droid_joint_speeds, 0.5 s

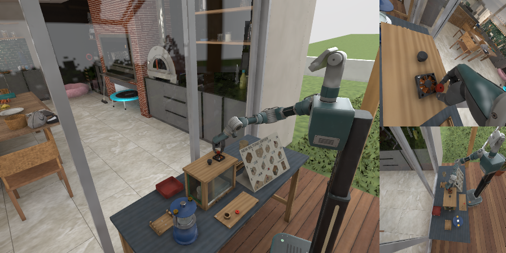R joints 58 23 -69 91 37 -67 39, 605 39 1027, 2 -1 -100, 91 42 1, 9, tips 14 30 125, 17 63 126, 6 45 69, -10 42 62, -22 40 56. Torso joints 859. Base. Camera 178 1203 1803, 43 -79 -43, -89 -46 -5

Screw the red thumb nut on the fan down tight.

[0.00, 0.00, 0.00, 0.00, 0.00, 0.00, 0.00, 0.83, -0.012, -0.031, 0.004, 0.003, 0.029, 0.006, 0.000, 0.000, 0.000, 0.000, 0.000, 0.000, 0.000, 0.000, 0.000, 0.000, 0.000, 0.000, 0.000]
